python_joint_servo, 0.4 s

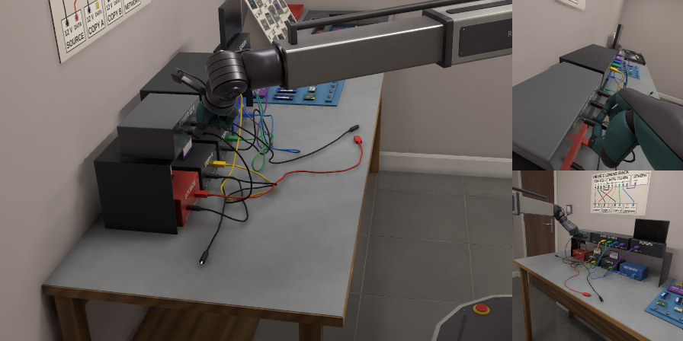R joints -40 88 296 -43 -87 130, 763 417 189, 43 11 -90, 20 -98 -2, 0, tips 17 38 104, 19 58 105, 7 32 69, -8 29 63, -17 31 56. Torso joints 697. Base. Camera 94 1558 777, 38 -80 -46, -91 -41 -4
arm.servo_j([-0.699, 1.531, 0.296, -0.751, -1.512, 2.266])
arm.gripper.move(0.000)
arm.move_thumb(0.017, 0.038, 0.104)
arm.move_index(0.019, 0.058, 0.105)
arm.move_middle(0.007, 0.032, 0.069)
arm.move_ring(-0.008, 0.029, 0.063)
arm.move_little(-0.017, 0.031, 0.056)
torso.move(0.697)
base.move(0.000, 0.000, 0.000)

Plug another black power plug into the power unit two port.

arm.servo_j([-0.700, 1.523, 0.297, -0.769, -1.476, 2.303])
arm.move_thumb(0.021, 0.058, 0.090)
arm.move_index(0.023, 0.039, 0.090)
arm.move_ring(-0.008, 0.029, 0.062)
arm.move_little(-0.017, 0.032, 0.056)
